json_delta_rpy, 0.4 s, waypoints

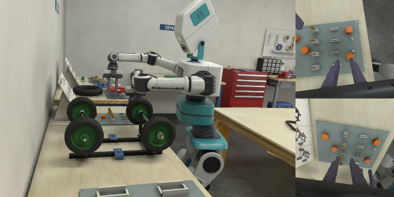R 550 -238 156, -7 30 -95, -97 -25 -1, 34. L 408 -163 83, 9 -30 -95, -96 -30 0, 34. Base. Camera 377 1482 533, -4 -98 -22, -100 2 8

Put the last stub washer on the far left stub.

{"right": {"position": {"x": 0.1, "y": 0.8, "z": -0.1}, "rotation": {"roll": 0.0, "pitch": 0.4, "yaw": -0.3}}, "left": {"position": {"x": 0.2, "y": -0.5, "z": 0.1}, "rotation": {"roll": 0.0, "pitch": 0.1, "yaw": 0.5}}, "base": {"forward": 58.5, "left": -1.1, "turn_left": -3.1}}
